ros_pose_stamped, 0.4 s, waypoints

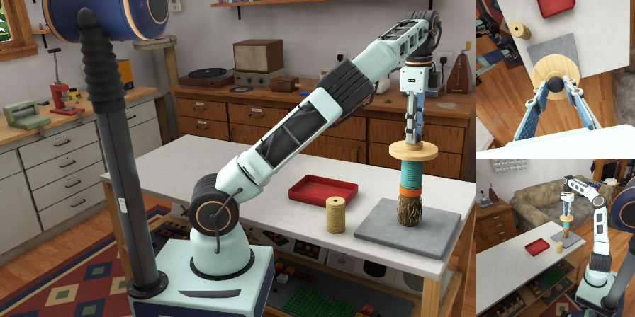R 429 -436 301, 0 0 -100, 92 -38 0, 36. Base. Camera -746 -307 726, 88 28 -38, 26 -96 -9
pose: {position: {x: 0.4286, y: -0.4362, z: 0.3011}, orientation: {x: -0.831, y: -0.556, z: 0.001, w: 0.002}}
gripper: {position: 0.0362}
base: {forward: 0.0000, left: 0.0000, turn_left: 0.000}

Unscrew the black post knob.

pose: {position: {x: 0.4290, y: -0.4353, z: 0.3032}, orientation: {x: -0.527, y: -0.850, z: 0.002, w: 0.001}}
gripper: {position: 0.0271}
base: {forward: -0.0002, left: -0.0004, turn_left: 0.000}
